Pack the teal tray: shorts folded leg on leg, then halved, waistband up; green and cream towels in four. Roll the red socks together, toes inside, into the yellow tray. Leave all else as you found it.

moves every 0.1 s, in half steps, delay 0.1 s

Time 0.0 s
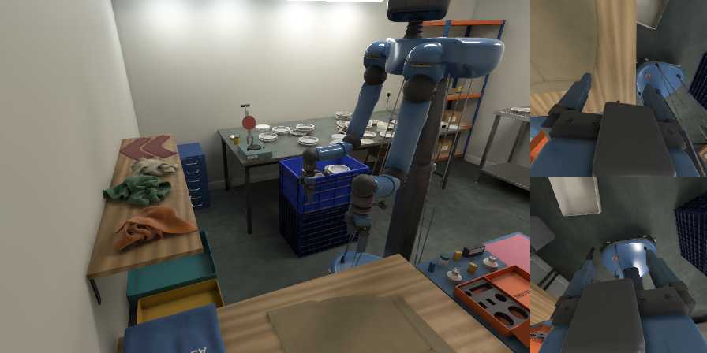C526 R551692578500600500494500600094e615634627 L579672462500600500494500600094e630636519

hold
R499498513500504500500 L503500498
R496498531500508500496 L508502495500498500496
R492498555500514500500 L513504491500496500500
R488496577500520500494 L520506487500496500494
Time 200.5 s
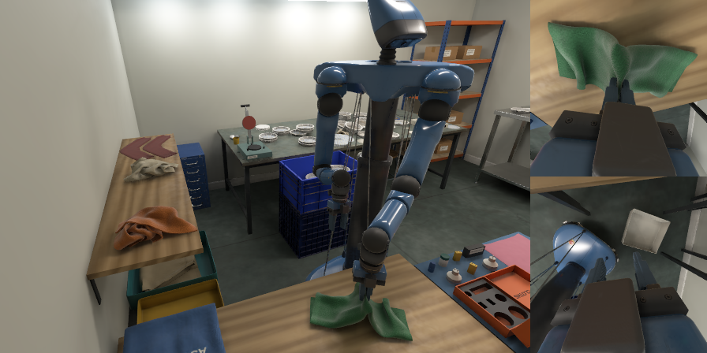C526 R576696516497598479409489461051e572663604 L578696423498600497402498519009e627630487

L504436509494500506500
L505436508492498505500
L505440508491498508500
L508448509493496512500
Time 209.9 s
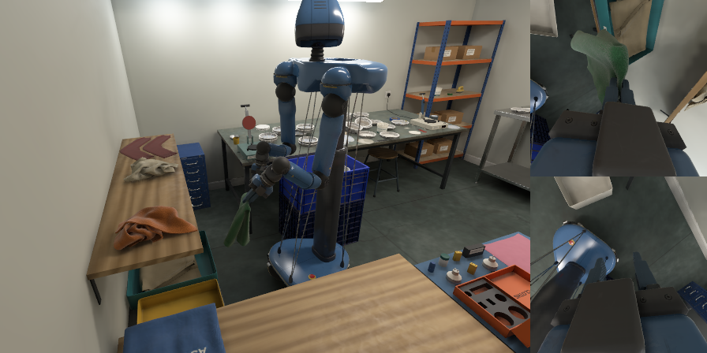C526 R485696617485598485403489522051e534663691 L474664522433574500426433500008e563662570

hold
hold
hold
hold
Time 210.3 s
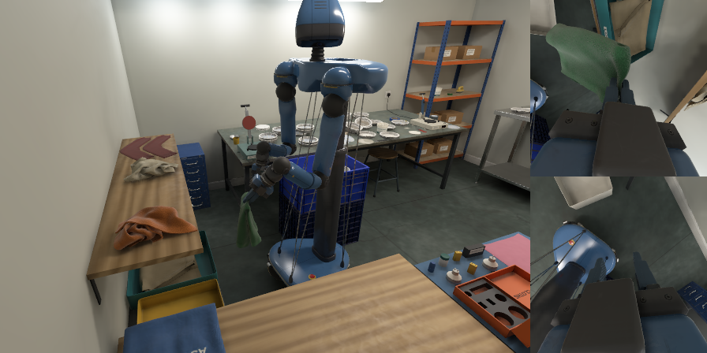C526 R485696617485598485403489522051e534663691 L475664522433574500426433500008e563662570

hold
hold
hold
hold
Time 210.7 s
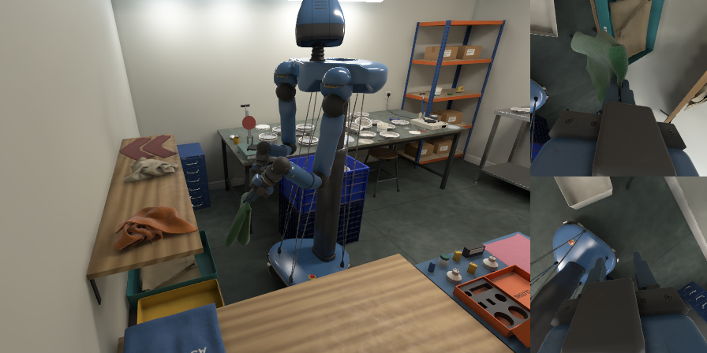C526 R486696617485598485403489522051e534663691 L475664522433574500426433500008e563662570

hold
hold
hold
hold
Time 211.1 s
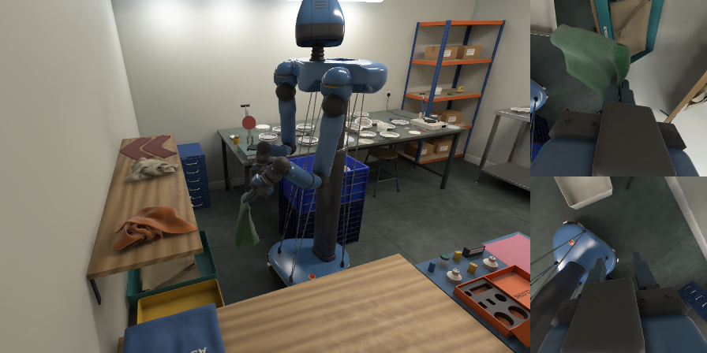C526 R485696617485598485403489522051e534663691 L475664522433574500426433500008e563662570

hold
hold
hold
hold
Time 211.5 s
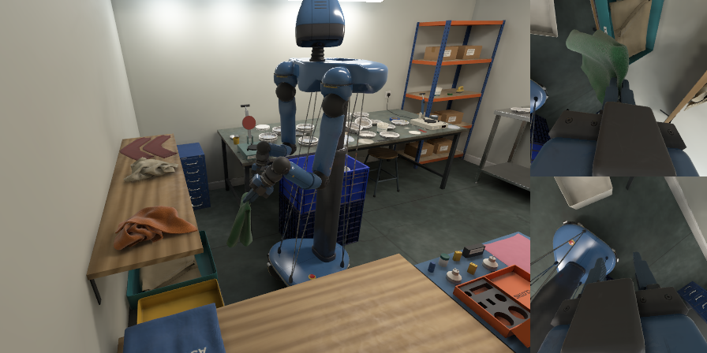C526 R486696617485598485403489522051e534663691 L475664522433574500426433500008e563662570

hold
hold
hold
hold
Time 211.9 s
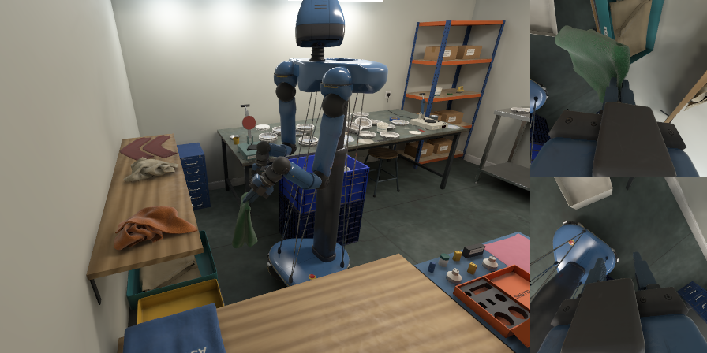C526 R486696617485598485403489522051e534663691 L475664522433574500426433500008e563662570

hold
hold
hold
hold
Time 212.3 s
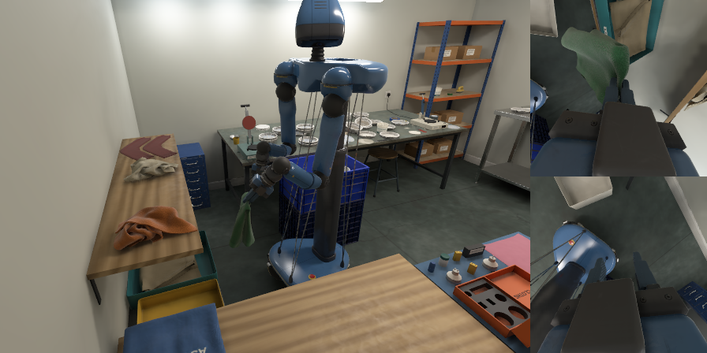C526 R486696617485598485403489522051e534663691 L475664522433574500426433500008e563662570

hold
hold
hold
hold
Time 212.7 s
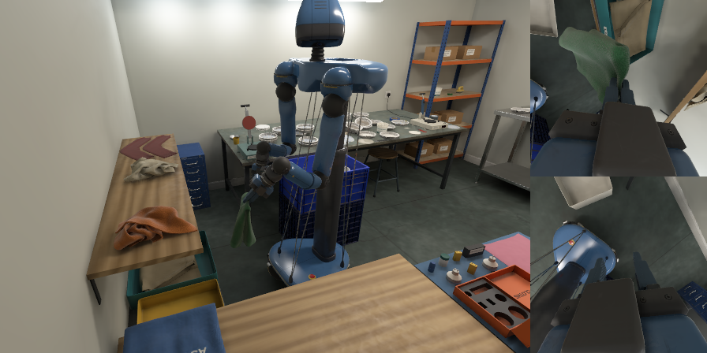C526 R486696617485598485403489522051e534663691 L475664522433574500426433500008e563662570

hold
hold
hold
hold
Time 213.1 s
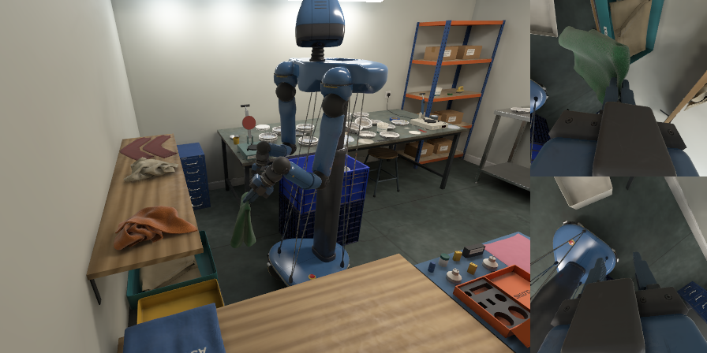C526 R486696617485598485403489522051e534663691 L475664522433574500426433500008e563662570

hold
hold
hold
hold
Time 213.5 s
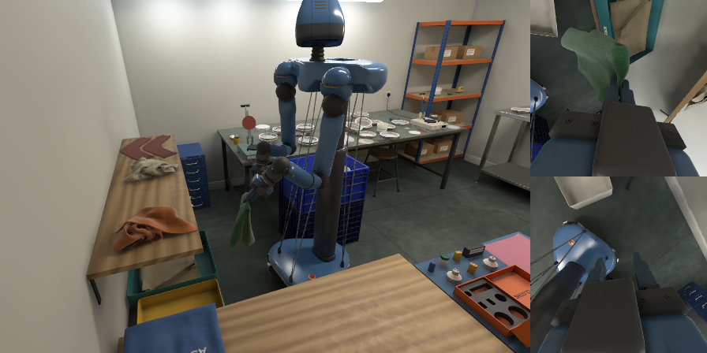C526 R486696617485598485403489522051e534663691 L475664522433574500426433500008e563662570

hold
hold
hold
hold
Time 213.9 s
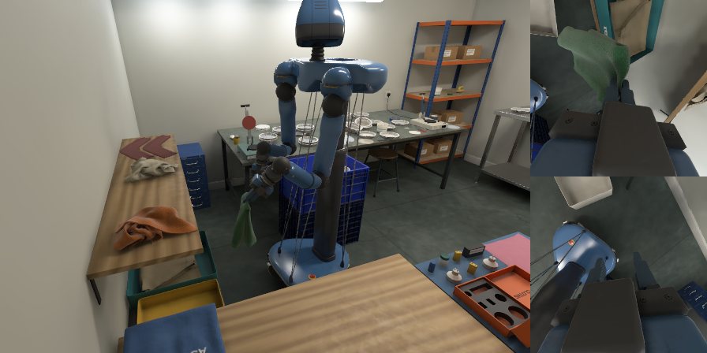C526 R486696617485598485403489522051e534663691 L475664522433574500426433500008e563662570

hold
hold
hold
hold
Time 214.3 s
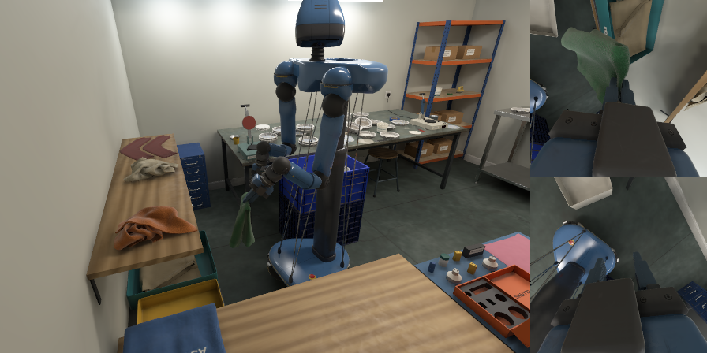C526 R486696617485598485403489522051e534663691 L475664522433574500426433500008e563662570

hold
hold
hold
hold
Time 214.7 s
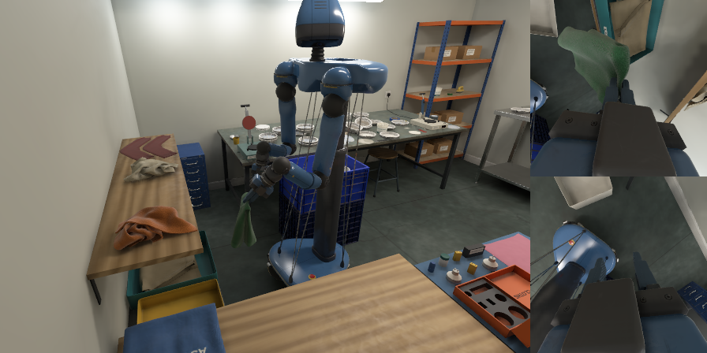C526 R486696617485598485403489522051e534663691 L475664522433574500426433500008e563662570

hold
hold
hold
hold
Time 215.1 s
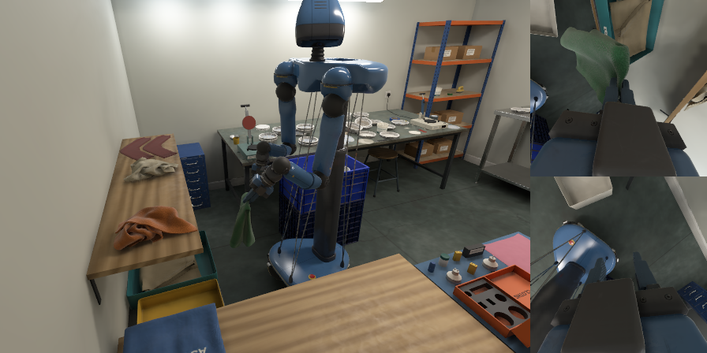C526 R486696617485598485403489522051e534663691 L475664522433574500426433500008e563662570

hold
hold
hold
hold
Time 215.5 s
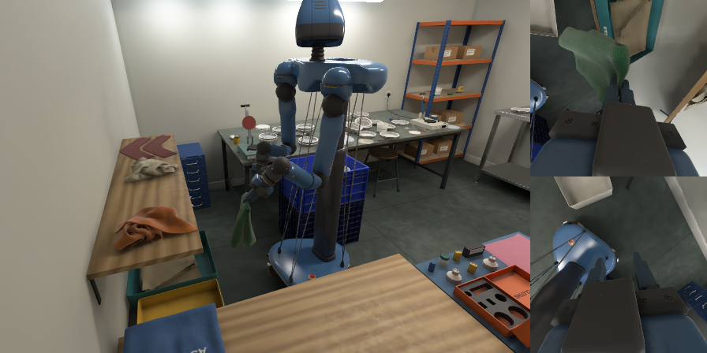C526 R486696617485598485403489522051e534663691 L475664522433574500426433500008e563662570

hold
hold
hold
hold
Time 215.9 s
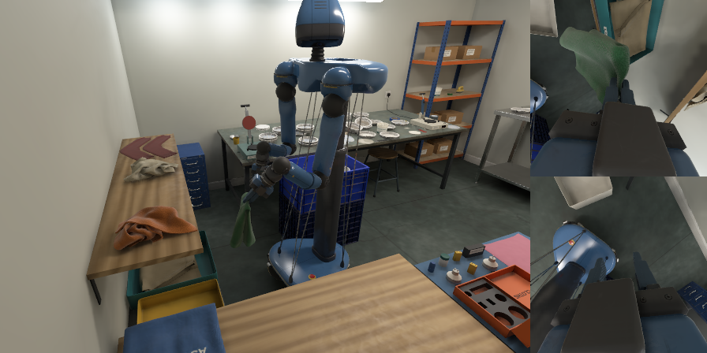C526 R486696617485598485403489522051e534663691 L475664522433574500426433500008e563662570

hold
hold
B501499500
B507497500
B517493499
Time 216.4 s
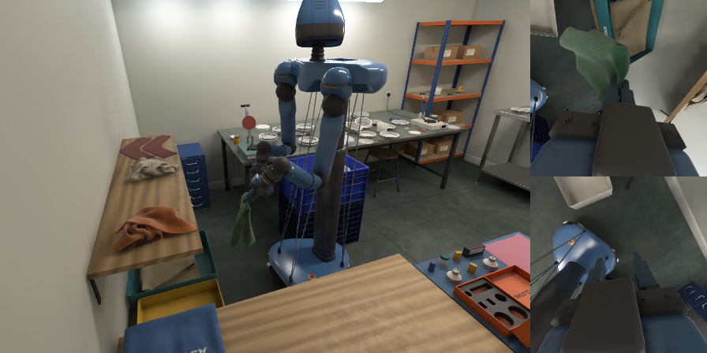C526 R485696617485598485403489522051e534663691 L474664522433574500426433500008e563662570

B525489498
B529487498
B529487498
B525489499
